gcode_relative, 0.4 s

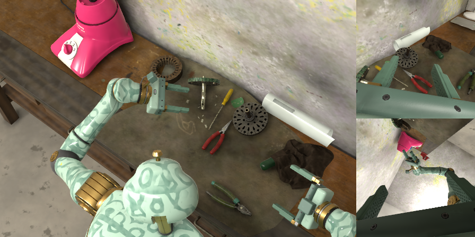R 432 -126 1068, 14 96 -24, -75 -6 -66, 110. L 537 327 993, 62 -68 -39, -78 -60 -17, 62. Camera -216 -469 2485, 38 42 -82, 64 -77 -10

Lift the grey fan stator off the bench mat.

T1 G91 G1 X15.5 Y23.0 Z-19.3 A-4.8 B-6.9 C1.0 S110.0
T2 G91 G1 X58.1 Y-44.9 Z-53.6 A6.5 B3.7 C-0.2 S62.1
